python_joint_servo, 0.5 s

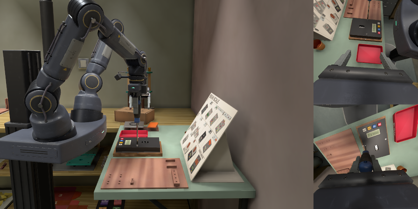R joints -22 37 28 105 -34 62 -110, 351 36 204, 0 1 -100, 2 100 1, 32. L joints 31 16 -21 118 30 66 -150, 296 315 159, 14 -69 -71, -98 -20 0, 89. Torso joints 568. Base. Camera 616 -1023 443, -16 97 -19, 99 17 1
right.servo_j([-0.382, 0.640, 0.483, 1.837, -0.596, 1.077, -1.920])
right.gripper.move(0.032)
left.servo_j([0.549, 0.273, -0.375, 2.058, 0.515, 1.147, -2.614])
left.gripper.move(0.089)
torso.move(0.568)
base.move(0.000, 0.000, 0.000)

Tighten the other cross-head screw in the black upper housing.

right.servo_j([-0.241, 0.703, 0.685, 1.833, -0.719, 1.151, -2.841])
right.gripper.move(0.000)
